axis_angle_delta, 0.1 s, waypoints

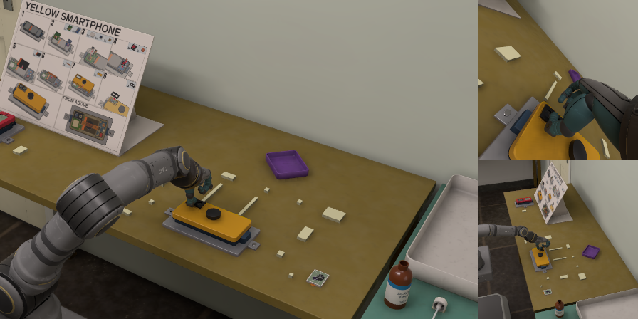R 521 -96 40, 14 0 -99, 99 -2 14, 14, tips 14 21 89, 14 58 91, 5 37 62. Base. Camera -620 -791 991, 75 39 -53, 49 -87 6

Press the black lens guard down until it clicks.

position: 0.0 0.0 -1.0; rotation: 0.69 0.72 -0.07 0.3; gripper: 1.5; thumb: 0.0 -0.2 0.3; index: 0.0 0.0 0.1; middle: 0.0 0.0 -0.1
base: -0.1 0.0 0.0
